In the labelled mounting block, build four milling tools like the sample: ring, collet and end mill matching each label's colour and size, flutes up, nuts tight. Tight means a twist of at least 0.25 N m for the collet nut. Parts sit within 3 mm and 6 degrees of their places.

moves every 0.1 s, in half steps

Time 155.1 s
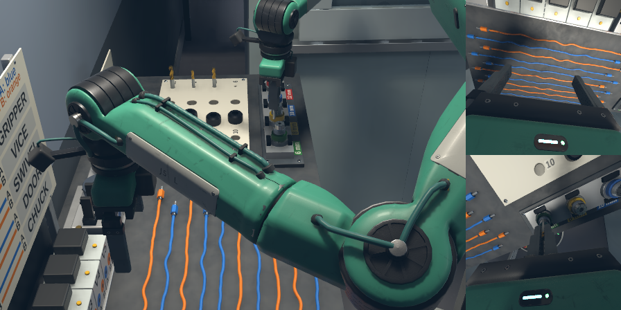C536 R521673536500600501526499597005e572610614 L463643401501600500501500600110e538601349

hold
hold
hold
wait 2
R500500500
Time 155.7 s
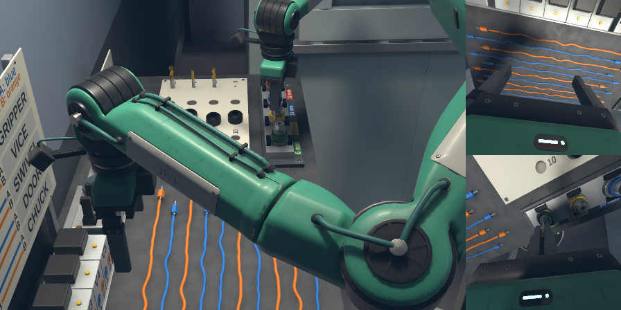C536 R521673536500600501526499597005e572611614 L463643401501600500501500600110e538601349

hold
hold
hold
R504500501
R508502500
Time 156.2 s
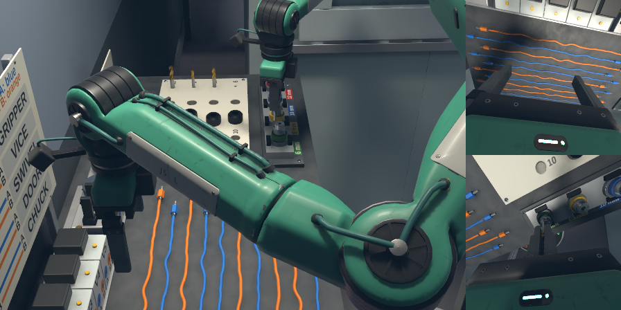C536 R521673536500600501526499597005e572611614 L463643401501600500501500600110e538601349

R512502499
R512502499
R513504500
R511506501
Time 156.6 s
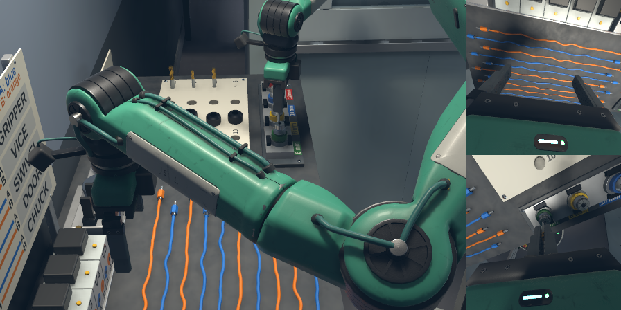C536 R523674536500600501526499597005e573611614 L463643401501600500501500600110e538601349

R508508500
R504510501
R502510499
R502508499
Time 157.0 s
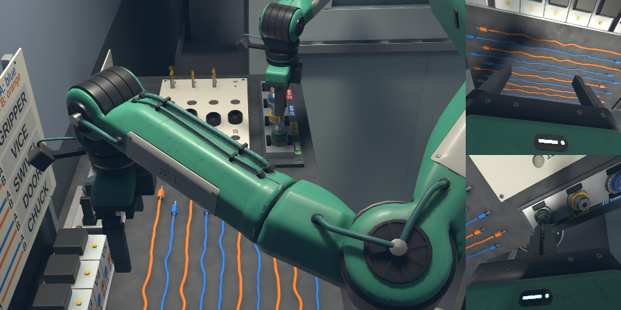C536 R524676536500600501526499597005e574611614 L463643401501600500501500600110e538601349

R502508499
R502510499
R502510499
R502510499
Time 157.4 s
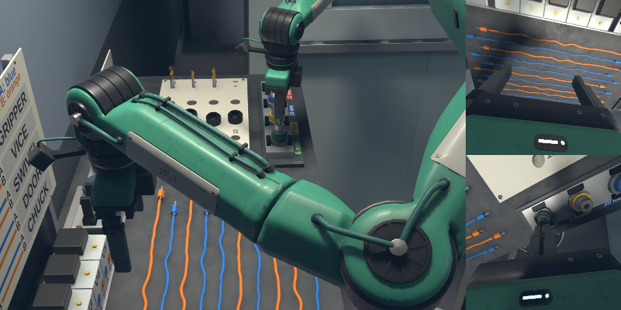C536 R524679536500600501526499597005e574612613 L463643401501600500501500600110e538601349

R502510499
R502510499
R504510499
R504510499
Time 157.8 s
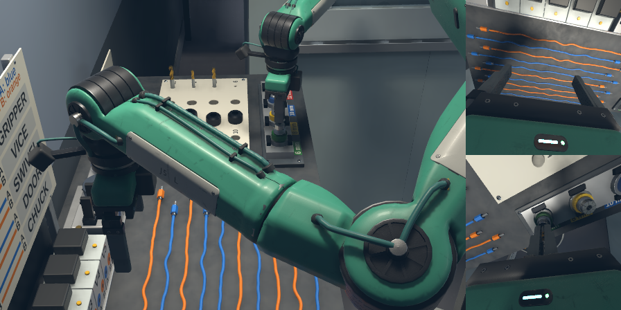C536 R524681536500600501526499597005e574613613 L463643401501600500501500600110e538601349

R502510499
R502510499
R502508499
hold
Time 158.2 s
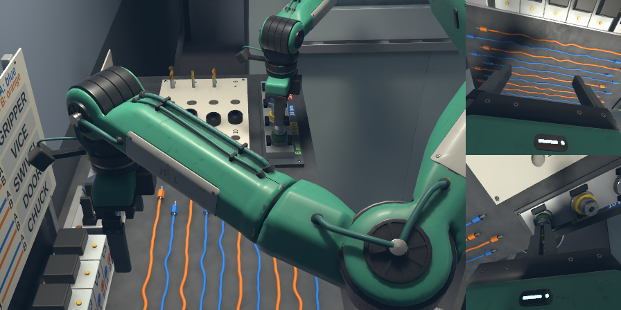C536 R524683536500600501526499597005e575614612 L463643401501600500501500600110e538601349

hold
R502498499
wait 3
R502498499500500500512
hold
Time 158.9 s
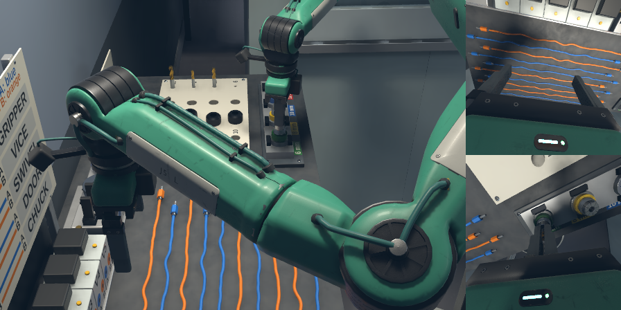C536 R524683536500600501526499597015e575614612 L463643401501600500501500600110e538601349

hold
hold
R502490501500500500508
R501468504
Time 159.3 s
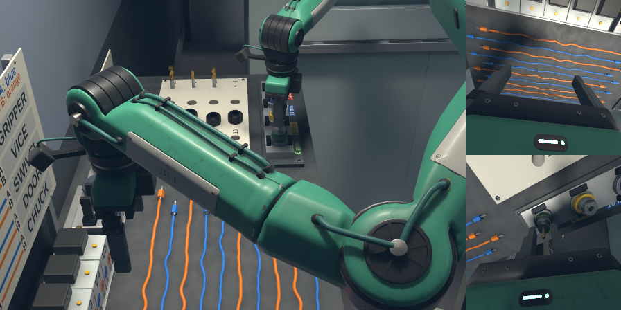C536 R524681536501600501526499597025e574614612 L463643401501600500501500600110e538601349

R492450517498500501500
R477448544
R462462571500500500500
R454486586
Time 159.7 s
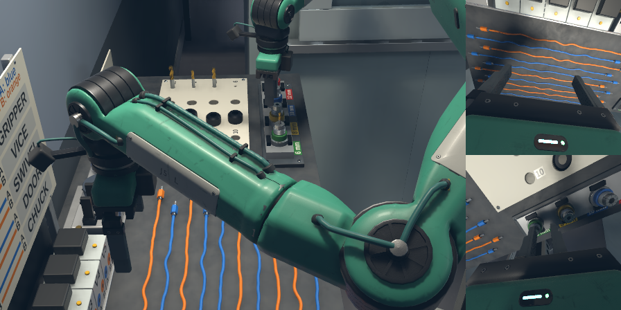C536 R518673547500600500526500597025e575606618 L463643401501600500501500600110e538601349

R450504594
R449510596
R449510596
R448510594
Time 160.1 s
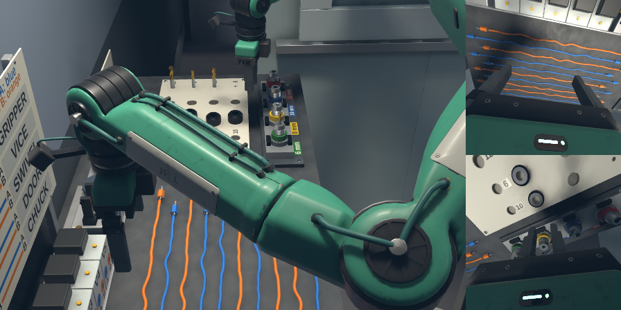C536 R506675567501600500526500597025e577598623 L463643401501600500501500600110e538601349

R448510594
R448510594
R450510594
R451510596
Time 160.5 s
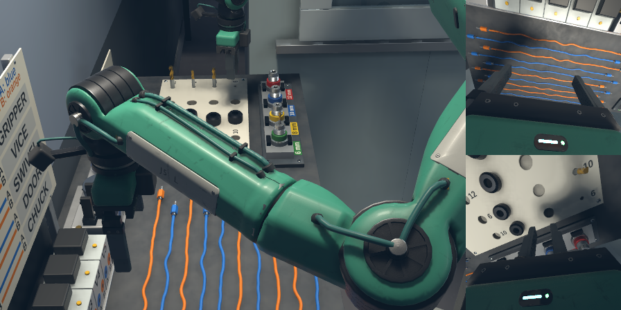C536 R495678588501600500526500597025e576595625 L463643401501600500501500600110e538601349

R451510596
R452510591e475500493
R456512579
R466516562
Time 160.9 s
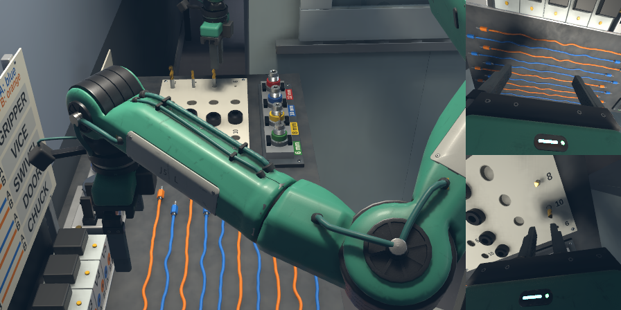C536 R485681606501600499526500597025e572595623 L463643401501600500501500600110e538601349

R480516537
R492508517
hold
hold
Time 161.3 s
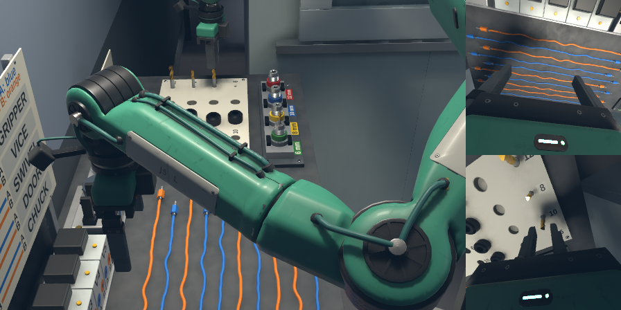C536 R483683610501600500526500597025e570596622 L463643401501600500501500600110e538601349

hold
hold
hold
R501496498
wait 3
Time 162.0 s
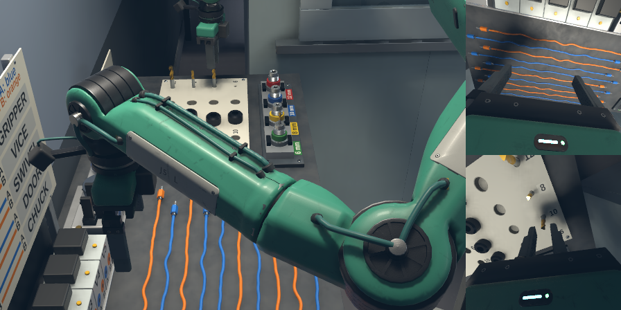C536 R483682609500600500526500597025e570596622 L463643401501600500501500600110e538601349

R502520499
R501540498
R503550497
R501546498
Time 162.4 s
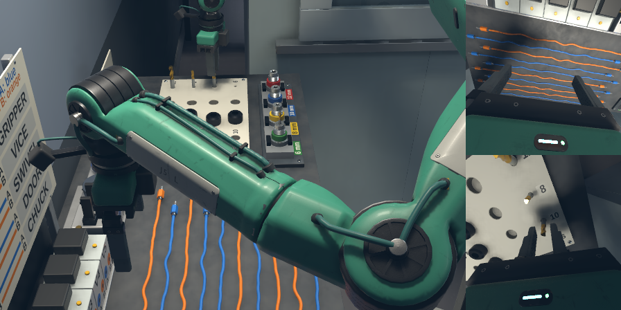C536 R483689609501600500526500597025e569600620 L463643401501600500501500600110e538601349

R504532499
R503516497
R502504499
R502500499
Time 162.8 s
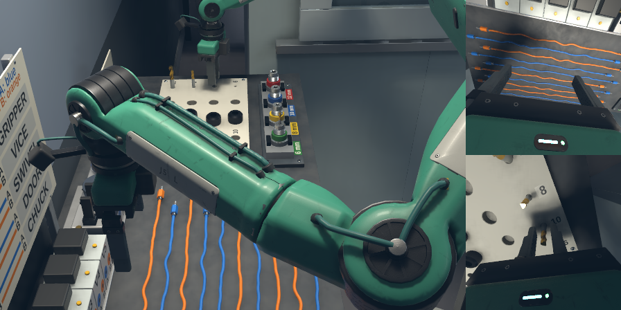C536 R483695609501600500526500597025e568602618 L463643401501600500501500600110e538601349

hold
R502498499500500500475
hold
hold
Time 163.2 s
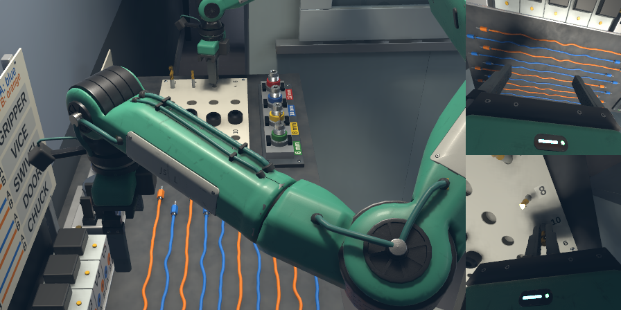C536 R483695609501600500526500597009e568602618 L463643401501600500501500600110e538601349

hold
R501492498
R503472497
R508448493
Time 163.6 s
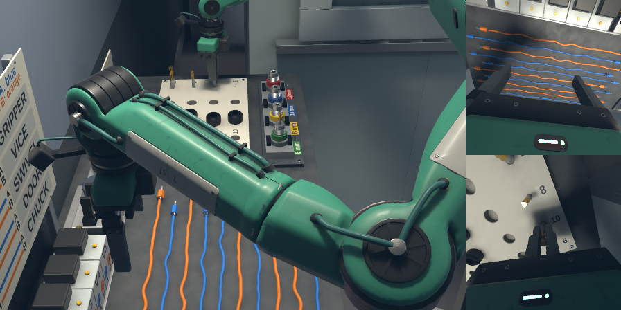C536 R483691609500600500526500597009e569601619 L462643401501600500501500600110e538601349

R533438476
R557440454
R574452439
R582464432
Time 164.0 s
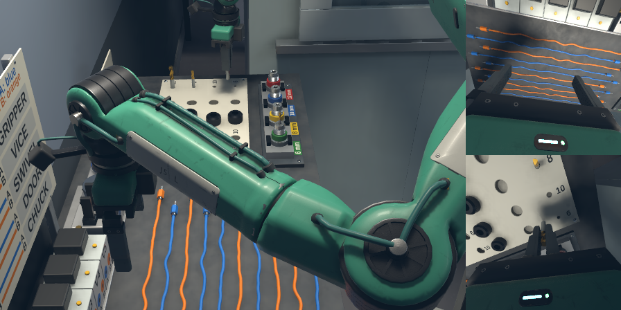C536 R495680600500600500526500597009e577593626 L463643401501600500501500600110e538601349

R586470431
R584470432
R584472432
R581474435
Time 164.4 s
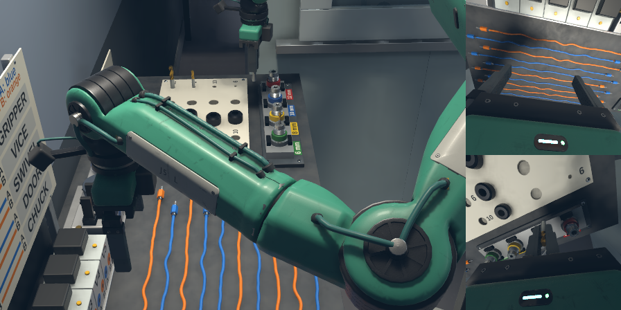C536 R512674585500600500526500597009e585586630 L463643401501600500501500600110e538601349

R565482446
R547492461
R525498480
R508500493
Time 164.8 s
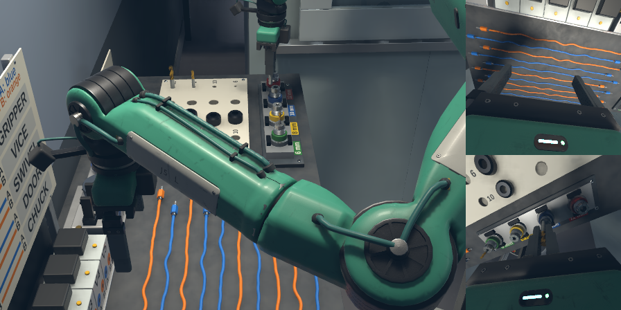C536 R520673579500600500526500597009e589583632 L463643401501600500501500600110e538601349

hold
hold
hold
R508500498
R510502499
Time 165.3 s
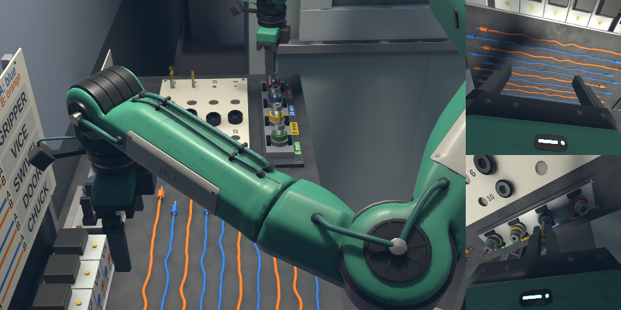C536 R521673579500600500526500597009e589583632 L463643401501600500501500600110e538601349

R513502500
R513502500
R512504499
R510506499
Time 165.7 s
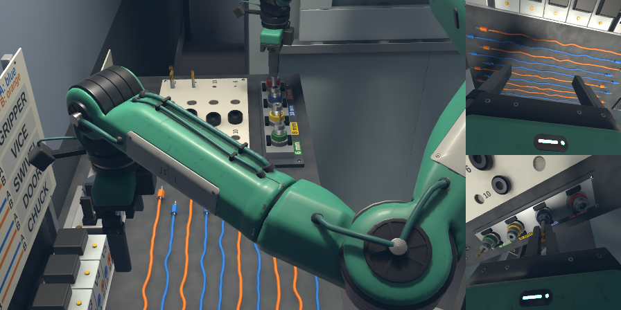C536 R523674579500600500526500597009e590582632 L463643401501600500501500600110e538601349

R506508498
R504508499e493502498
R504510499
R500508500
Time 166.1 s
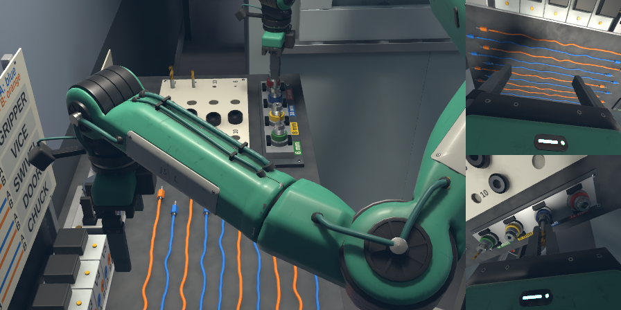C536 R523676579500600500526500597009e589582632 L463643401501600500501500600110e538601349

R502510499
R502508499
R503510497
R503510497
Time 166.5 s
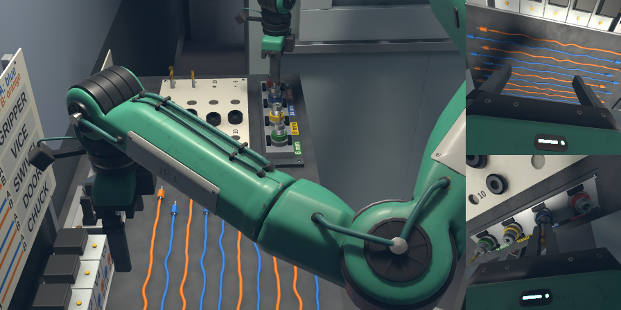C536 R523679579501600500526500597009e589583631 L463643401501600500501500600110e538601349

R502510499
R502508499
R502508499
R502508499
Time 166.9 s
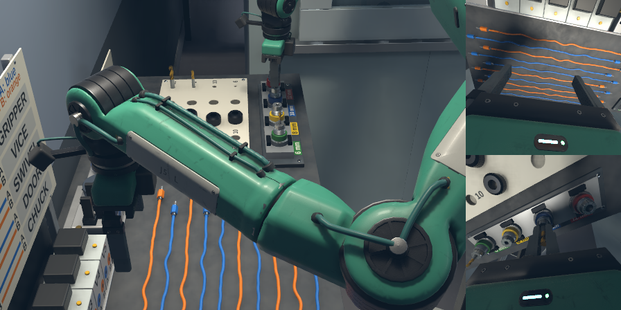C536 R523681579501600500526500597009e589585631 L463643401501600500501500600110e538601349

R502508499
R501508498
hold
R502500499
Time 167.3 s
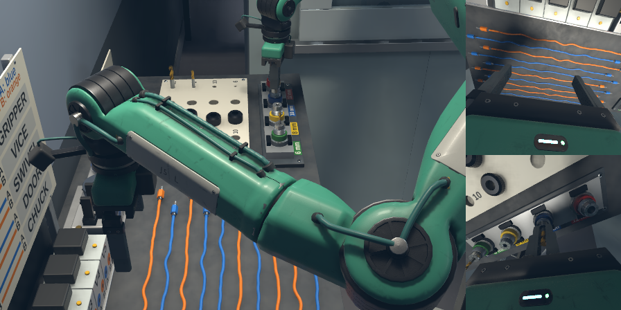C536 R523683579501600500526500597009e589586631 L463643401501600500501500600110e538601349

R502500499
hold
R502500499500500500512
hold
hold
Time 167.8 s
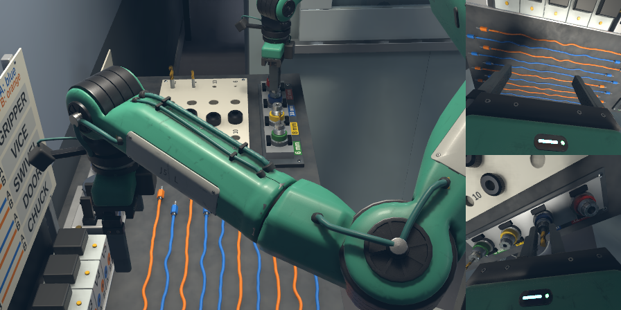C536 R523683579501600500526500597021e589586631 L463643401501600500501500600110e538601349

hold
R500496500
R491482505
R475470514
R446474530501500502503
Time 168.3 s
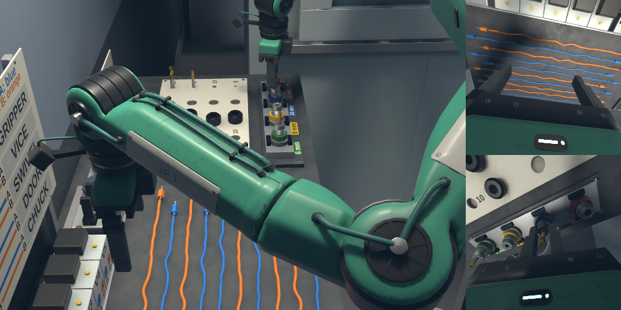C536 R521680580500600500526500597021e588585631 L463643401501600500501500600110e538601349

R423488543
R412500549
R410504549
R410504549
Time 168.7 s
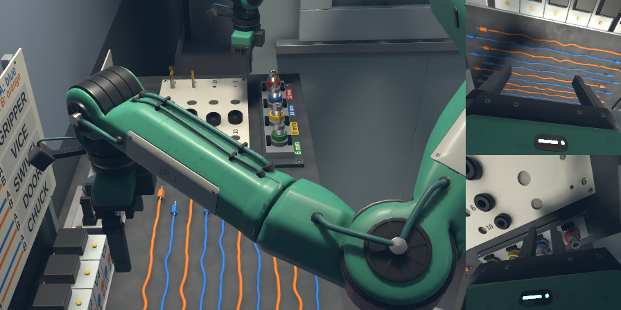C536 R503680590500600500526500597024e581590628 L462643401501600500501500600110e538601349

R412502549
R412502549
R412504549
R412506549
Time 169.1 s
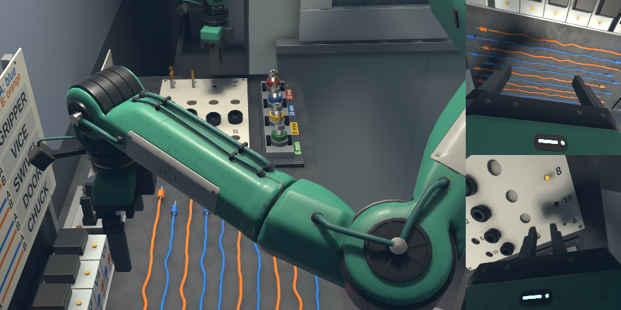C536 R484681601500600499526501597024e570597621 L463643401501600500501500600110e538601349

R418506547
R437510535502500501500
R459512524
R482508511
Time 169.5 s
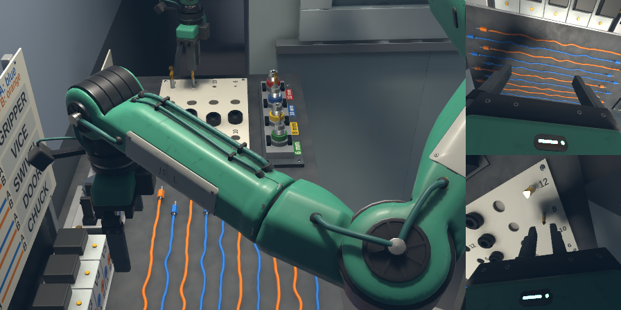C536 R470684609501600499526500597024e559601614 L462643401501600500501500600110e538601349

hold
R502498499
hold
R501502498
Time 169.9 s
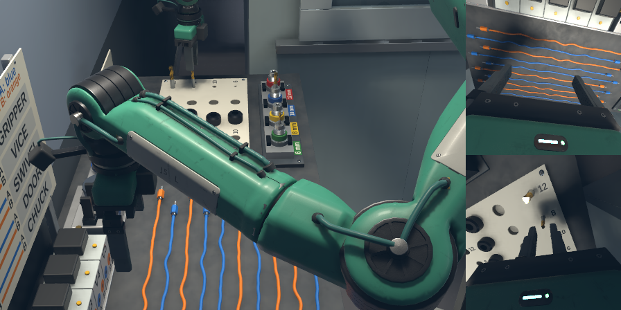C536 R469684609500600500526500597024e558602614 L463643401501600500501500600110e538601349

R501518498
R502536499
R502544499
R504540501
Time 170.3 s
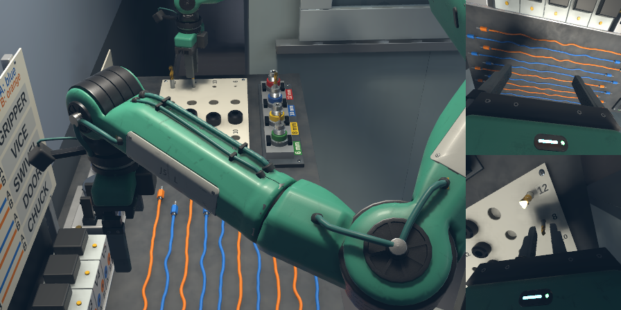C536 R469690609500600500526500597024e557605611 L463643401501600500501500600110e538601349

R502526499
R502512499
hold
hold
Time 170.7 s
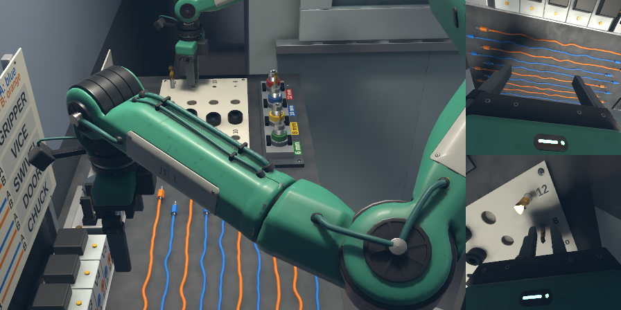C536 R469695609500600500526500597024e556606609 L463643401501600500501500600110e538601349

R501496498500500500476
R502498499
hold
hold
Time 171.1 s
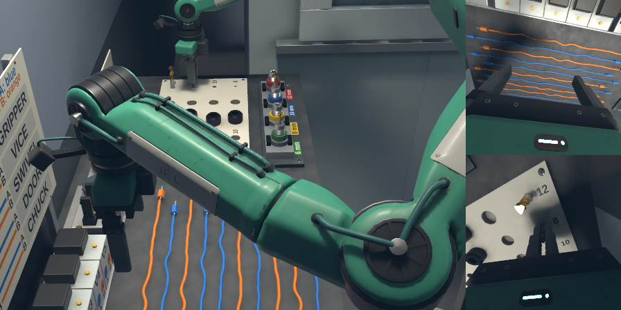C536 R469695609500600500526500597007e556606609 L463643401501600500501500600110e538601349

R502494499e494494502
R503472497
R508448493
R531440472
